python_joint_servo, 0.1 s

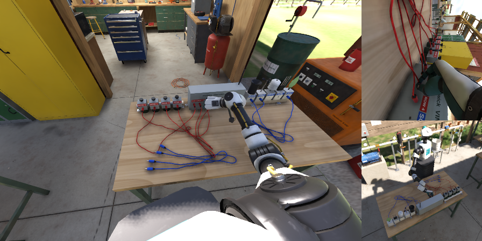R joints 22 40 80 76 -57 -107, 588 -435 67, 73 -19 -66, 25 97 0, 0, tips 17 39 124, 16 56 125, 6 44 67, -10 41 60, -21 40 54. Torso joints 395. Base. Head -22 48. Camera 69 -34 635, 61 -25 -75, -37 -93 0
arm.servo_j([0.377, 0.702, 1.388, 1.328, -0.997, -1.872])
arm.gripper.move(0.000)
arm.move_thumb(0.017, 0.039, 0.124)
arm.move_index(0.016, 0.056, 0.125)
arm.move_middle(0.006, 0.044, 0.067)
arm.move_ring(-0.010, 0.041, 0.060)
arm.move_little(-0.021, 0.040, 0.054)
torso.move(0.395)
base.move(0.000, 0.000, 0.000)
head.move(-0.383, 0.838)

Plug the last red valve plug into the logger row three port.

arm.servo_j([0.366, 0.705, 1.403, 1.325, -0.987, -1.863])
arm.gripper.move(0.001)
arm.move_thumb(0.015, 0.033, 0.124)
arm.move_index(0.015, 0.061, 0.125)
arm.move_middle(0.006, 0.044, 0.072)
arm.move_ring(-0.010, 0.041, 0.064)
arm.move_little(-0.021, 0.038, 0.057)
